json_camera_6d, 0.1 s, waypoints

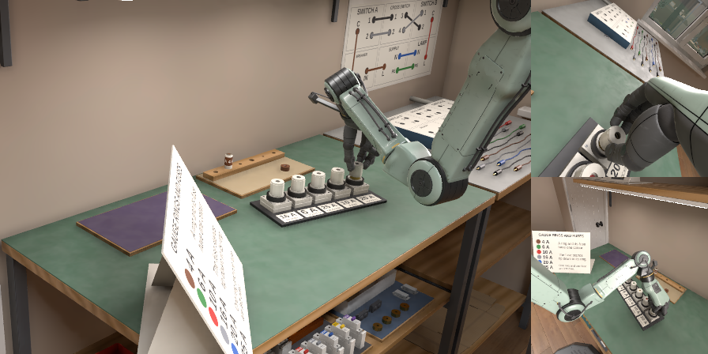R 243 -38 1799, -8 92 39, 74 -21 64, 25, tips 20 33 149, 31 78 150, 8 77 150, -13 52 67. Base. Camera 723, 8 -92 -38
{"arm": {"position": [0.243, -0.038, 1.799], "rotation": [-0.669, -0.339, 0.662, 0.739, -0.211, 0.639], "gripper": 0.025, "thumb": [0.020, 0.033, 0.149], "index": [0.031, 0.078, 0.150], "middle": [0.008, 0.077, 0.150], "ring": [-0.013, 0.052, 0.067]}, "base": [0.000, 0.000, 0.000]}

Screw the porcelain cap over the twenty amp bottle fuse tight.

{"arm": {"position": [0.243, -0.037, 1.799], "rotation": [-0.695, -0.322, 0.643, 0.715, -0.216, 0.665], "gripper": 0.012, "thumb": [0.019, 0.033, 0.149], "index": [0.031, 0.079, 0.150], "middle": [0.008, 0.078, 0.150], "ring": [-0.013, 0.052, 0.067]}, "base": [0.000, 0.000, 0.000]}
